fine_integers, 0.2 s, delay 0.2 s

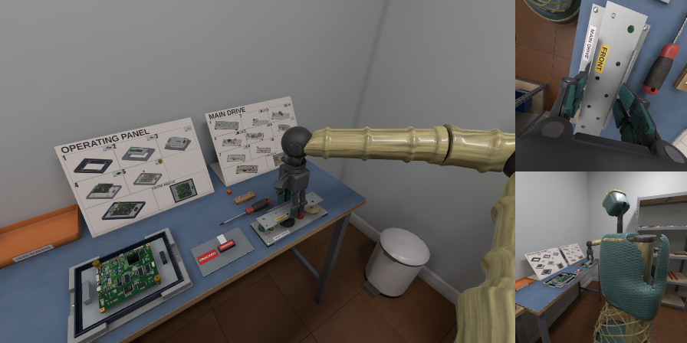R 619 -317 76, 0 0 -100, 97 23 0, 54. Base. Head -20 35. Camera 133 -31 606, 77 -27 -58, -33 -94 0
61858,-31665,7582,-19514,-24601,61,5360,0,0,0,-3410,6195

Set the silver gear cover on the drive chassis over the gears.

61835,-31560,7421,-19519,-24611,66,4376,8,1,4,-3407,6195
